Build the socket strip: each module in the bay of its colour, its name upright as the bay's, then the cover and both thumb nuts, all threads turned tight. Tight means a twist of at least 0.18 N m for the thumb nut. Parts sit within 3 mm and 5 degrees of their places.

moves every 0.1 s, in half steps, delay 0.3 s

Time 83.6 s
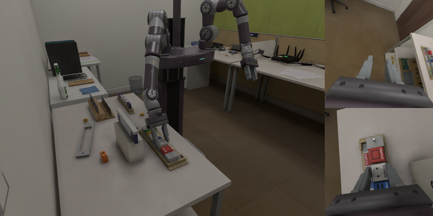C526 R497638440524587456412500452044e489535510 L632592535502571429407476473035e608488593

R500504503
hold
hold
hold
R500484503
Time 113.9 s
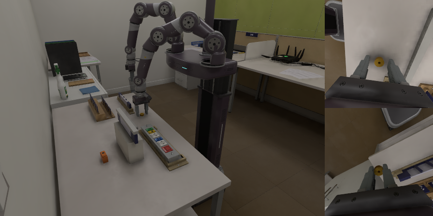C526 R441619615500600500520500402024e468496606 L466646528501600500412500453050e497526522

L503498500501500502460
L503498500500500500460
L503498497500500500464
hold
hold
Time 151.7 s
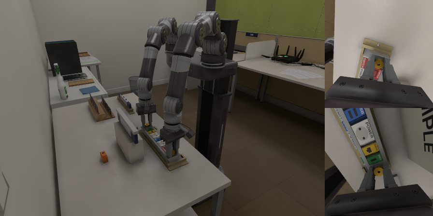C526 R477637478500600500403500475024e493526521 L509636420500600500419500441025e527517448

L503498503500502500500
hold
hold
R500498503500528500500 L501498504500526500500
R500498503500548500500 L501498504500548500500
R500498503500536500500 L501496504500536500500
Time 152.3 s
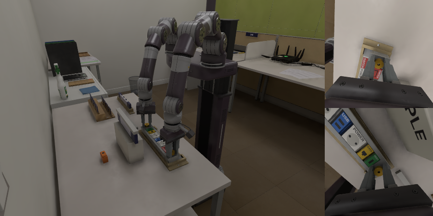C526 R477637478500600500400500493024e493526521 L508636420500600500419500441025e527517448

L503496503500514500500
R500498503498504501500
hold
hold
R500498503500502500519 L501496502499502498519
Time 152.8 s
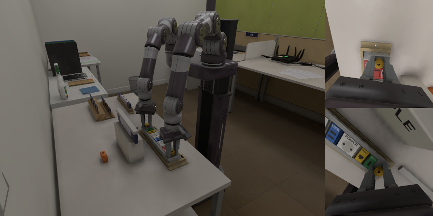C526 R477637478500600500401500516025e493526521 L508636420500600501408500461025e527517448

hold
L500498503498500501500
L500498503
hold
hold
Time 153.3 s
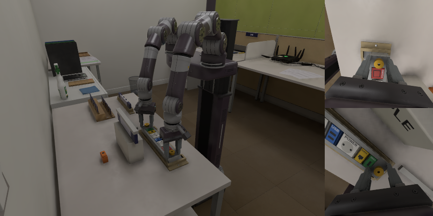C526 R476637478500600500401500517044e493526521 L509636420500600500408500462044e526517448

hold
R500486503 L501488502
R501474504500498500500 L503476503
R501462504500486500500 L505458509
R503458503500468500536 L509442518500500500536
R503472503500442500500 L522432536
R501488502500420500500 L532434556
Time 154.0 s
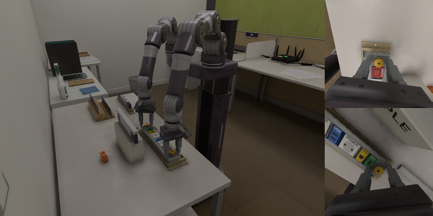C526 R476634478500600500401500516044e493524521 L509634420500600500408500462044e527515449

R500496503500408503500 L534442558
R500498503500406503500 L530454550
R500500503500406500500 L520468535
R501500502500410500500 L513482523
R501498502500420500500 L507492512
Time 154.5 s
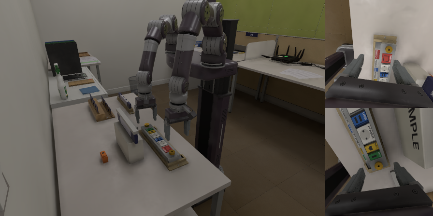C526 R476629478500600500409500460080e493519522 L515618430499600499408499462080e532498456

R501498502500432500500
R500498503500454500500
R500498503498472501500
R500498503498486501500
hold
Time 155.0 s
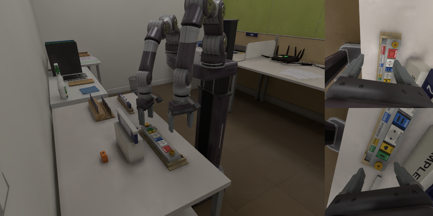C526 R476629478501600500464500407080e493519522 L518613435500600500408499462080e534492460

hold
hold
R497494505498498501500
R485488507494494502500
R469478512488488504500
R454466519482482509500
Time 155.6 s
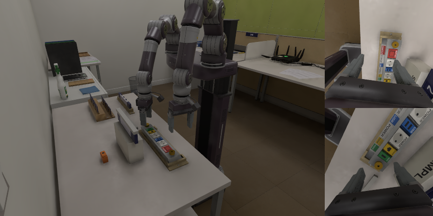C526 R476629478500600500476500403080e493519522 L518613435500600500408500462080e534492460

R443454531478474515500
R433442544476470522500
R430432559477466529500
R429422575478464536500
R435416588480464542500
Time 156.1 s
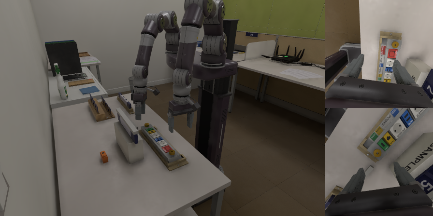C526 R467622482494599487491486401080e489509528 L518613435500600500408500462080e534492460

R445412601484464547500
R454410612490466552500
R469412615495472555500
R485420609499478552500
R496428601503482549500
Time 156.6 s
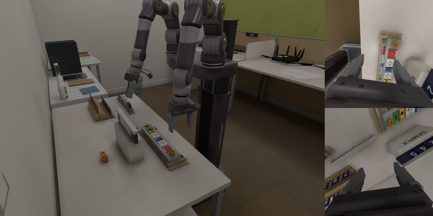C526 R450601502471588461532471410080e488489550 L518613435500600500408500462080e534492459

R502440586505486542500
R507452566506490533500
R506468546506496523500
R504482525503498513500
R502494509
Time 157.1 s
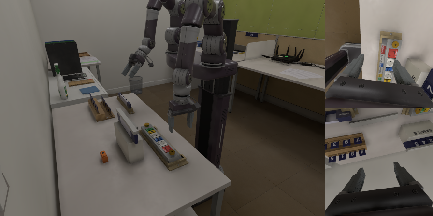C526 R448581529445568451560491420080e498476573 L518613435500600500408500462080e534493459

hold
hold
hold
hold
hold
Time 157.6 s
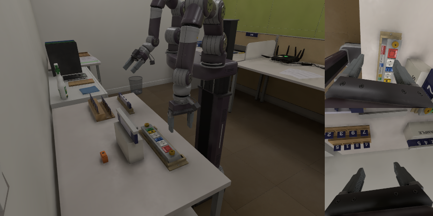C526 R449576535439563451563500422080e501474577 L518613435500600500408500462080e534493459

hold
hold
hold
hold
hold
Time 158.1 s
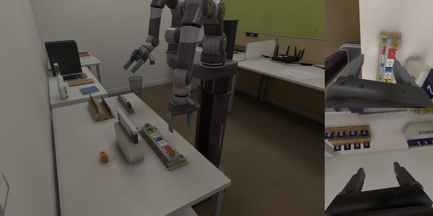C526 R449576535439563452562500422080e501474577 L518613435500600500408500462080e534493459

hold
hold
hold
hold
hold
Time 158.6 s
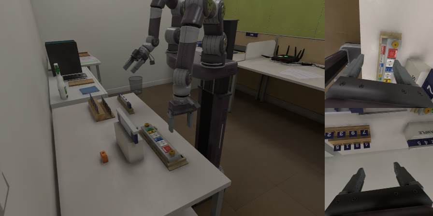C526 R449576535439563452562500422080e501474577 L518613435500600500408500462080e534493459

done
